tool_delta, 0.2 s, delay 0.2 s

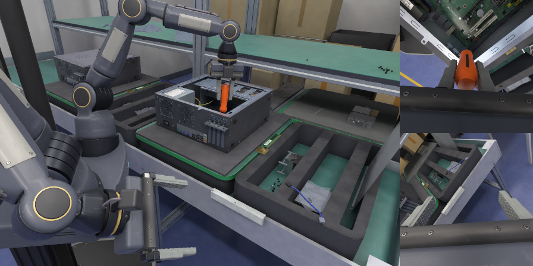R -23 365 343, 78 47 41, 15 50 -85, 110. L 96 347 897, -2 100 -7, 100 2 7, 32. Camera 672, 1 49 87, 100 -2 0

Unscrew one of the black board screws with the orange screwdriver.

R500500500 L500501503500500397468
